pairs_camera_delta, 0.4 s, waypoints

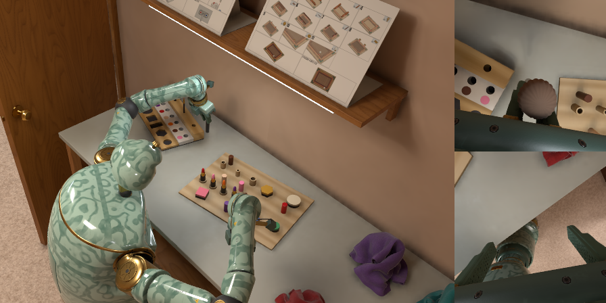R 36 311 1486, -5 75 66, 33 64 -69, 110. L -86 -136 2054, 19 55 81, 70 50 -51, 16. Base. Camera 1413, 5 -75 -66

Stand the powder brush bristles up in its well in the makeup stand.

R: position x=+0 y=+0 z=+0 | L: position x=-61 y=-40 z=+65 rotation rx=+0.4 ry=-4.1 rz=-3.4 grip=-16 | base forward=+0 left=+0 turn_left=+0.0
